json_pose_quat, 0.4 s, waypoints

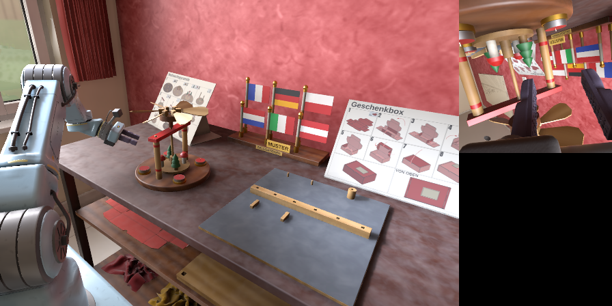R 545 414 102, 64 -63 -43, 71 71 1, 43. Base. Camera -8 -452 500, 73 55 -41, 61 -79 3
{"arm": {"position": [0.545, 0.414, 0.102], "rotation": [0.494, 0.326, 0.781, -0.200], "gripper": 0.043}, "base": [0.000, 0.000, 0.000]}

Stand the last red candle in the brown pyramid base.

{"arm": {"position": [0.522, 0.452, 0.141], "rotation": [0.494, 0.327, 0.780, -0.201]}}
